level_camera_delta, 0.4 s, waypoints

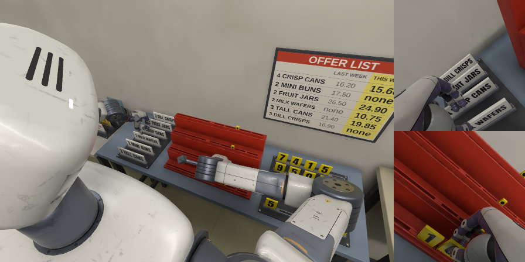R 26 690 491, 1 100 6, 41 -6 91, 2, tips 15 38 125, 23 55 126, 6 55 126, -10 41 59, -22 40 54. L -316 666 762, 1 100 3, -45 3 -89, 25, tips 15 -27 124, 24 -68 125, 6 -67 125, -10 -40 66, -21 -39 60. Base. Camera 1571, -5 67 74, 100 8 0

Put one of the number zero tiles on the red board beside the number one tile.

R500511501500500500498t501508497i499497499m500497498r500500501l500500500 L500500500500500500501t500500500i500501500m500500500r500500500l500500501
